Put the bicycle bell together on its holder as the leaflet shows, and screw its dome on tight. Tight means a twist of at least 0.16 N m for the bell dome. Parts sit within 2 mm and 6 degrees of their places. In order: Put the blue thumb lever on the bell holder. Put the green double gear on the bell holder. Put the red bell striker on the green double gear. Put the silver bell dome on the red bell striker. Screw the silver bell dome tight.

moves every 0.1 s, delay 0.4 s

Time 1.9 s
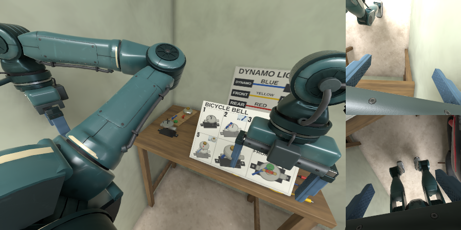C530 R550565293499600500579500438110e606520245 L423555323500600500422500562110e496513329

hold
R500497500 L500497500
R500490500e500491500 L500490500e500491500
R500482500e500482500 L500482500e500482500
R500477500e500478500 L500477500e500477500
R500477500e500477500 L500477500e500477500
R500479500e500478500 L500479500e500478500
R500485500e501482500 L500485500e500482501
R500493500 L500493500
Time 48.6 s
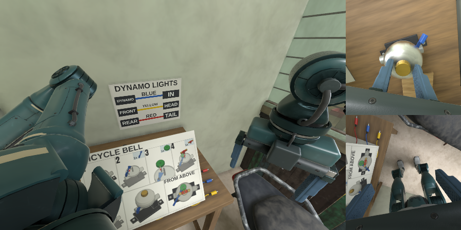C530 R550565293499600500579500438110e606521245 L379615299500600500400500508036e432526338

L500500501500445501500
L500500500500444501500
L500500501500445500500
L500500501500464500500
L500500500500485500500
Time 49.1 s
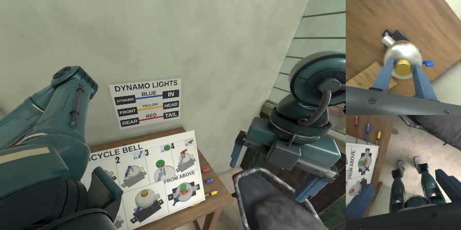C530 R550565293499600500579500438110e606521245 L380615299500600500442500419036e433526338

hold
L500500500500500500464
L500500500
hold
hold
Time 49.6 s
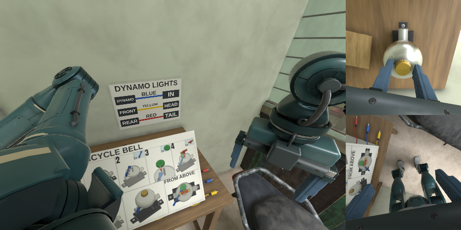C530 R550565293499600500579500438110e606521245 L380615300500600499513499401036e433526339

L500500499500502500500
L500500499500519500500e501503501
L500500499500541500500
L500500498500552500500
L500500498500555500500
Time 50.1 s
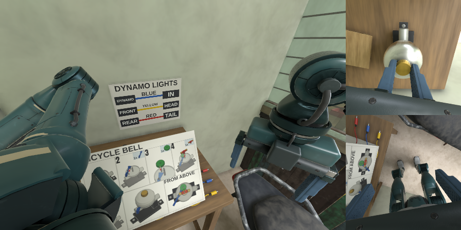C530 R550565293499600500579500438110e606521245 L380615300500600500513500401026e433526339

L500500499500555500500
L499500499499555499500
L499500499499555499500
L499500499500556500500
L499500499500555500500
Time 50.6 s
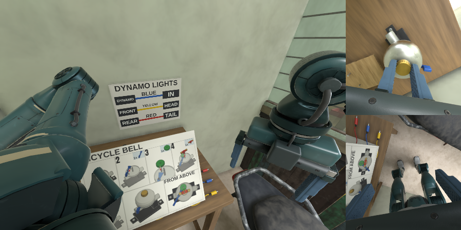C530 R550565293499600500579500438110e606521245 L380615299500600500445500417026e433526339

L499500499500555500500
L499500500500556500500
L499500500499555500500
L500500500499556500500
L500500500500556500500e501502501
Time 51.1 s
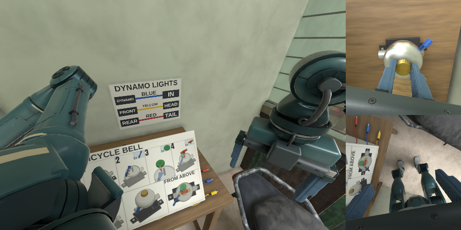C530 R550565293499600500579500438110e606521245 L379615299500600500400500506026e432526338

L500500500500555499500
L500500500499555499500
L500500500499555500500
L501500500500556500500
L501500500500556500500
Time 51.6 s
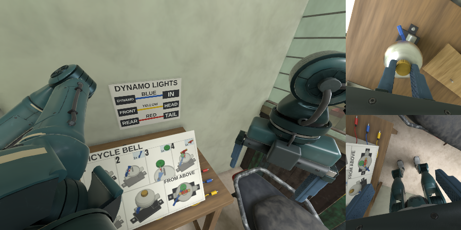C530 R550565293499600500579500438110e606521245 L379615300500600500465500594026e432526338

L501500500500555500500
L501500500500556500500
L501500500499555500500
L502500499499555500500
L502500499500556499500
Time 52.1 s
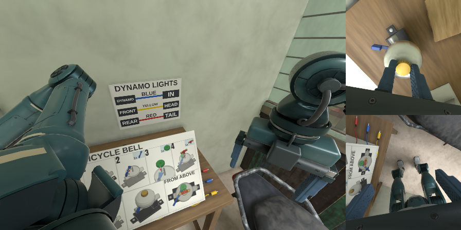C530 R550565293499600500579500438110e606521245 L379615300500600500554500584026e432525338

L502500499500556499500
L501500499500553499500
L501500499499537500500
L501500499499515500500
hold
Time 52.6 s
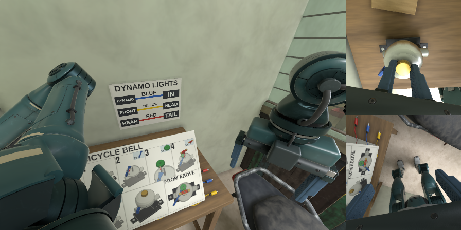C530 R550565293499600500579500438110e606521245 L379615300500600500600500495026e432524337

hold
L501500499500500499510
hold
hold
L500500500500499500500
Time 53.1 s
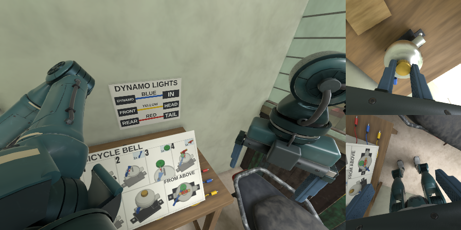C530 R550565293499600500579500438110e606521245 L380615300499600500583500444026e432523337

L499500500500491500500
L499500500500470500500
L499500501500452500500
L499500501500445501500
L499500500500444501500
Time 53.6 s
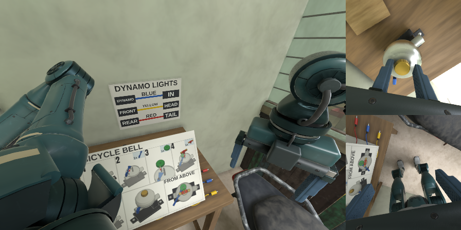C530 R550565293499600500579500438110e606521245 L380615300500600500583500444036e432523337

L500500500500444500500
L500500500500445500500
L499500500500444500500
L499500500500445500500
L499500499500445501500
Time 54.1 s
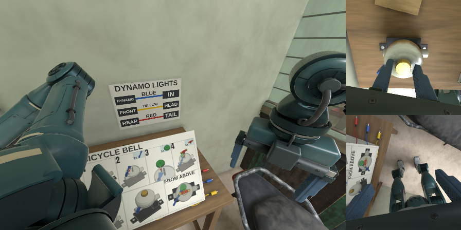C530 R550565293499600500579500438110e606521245 L379615300500600500597500524036e432524338

L500500499500444501500e502505502
L500500500500444500500
L500500500500445500500
L500500499500444500500
L501500499500444500500
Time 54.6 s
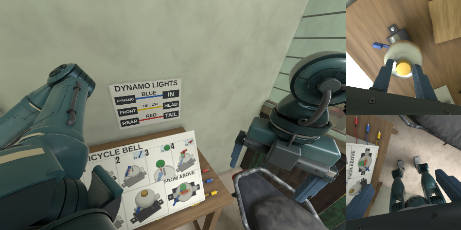C530 R550565293499600500579500438110e606521245 L379615300500600500529500596036e432525338

L500500499500445500500
L501500499500445501500
L501500499500445501500
L501500500500444500500
L500500500500445500500
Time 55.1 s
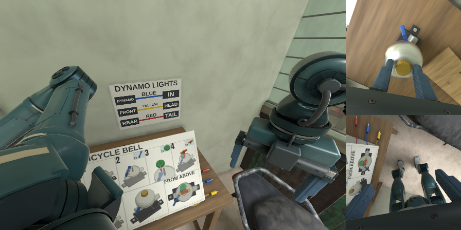C530 R550565293499600500579500438110e606521245 L379615299500600500431500573036e432526338

L500500500500445500500
L501500501500445500500
L501500501500445500500
L501500501500444500500
L500500500500445501500
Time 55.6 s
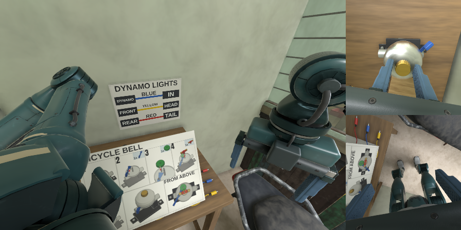C530 R550565293499600500579500438110e606521245 L379615299500600500403500477036e432526338

L500500500500445501500
L500500501500453500500
L500500501501474500500
hold
hold
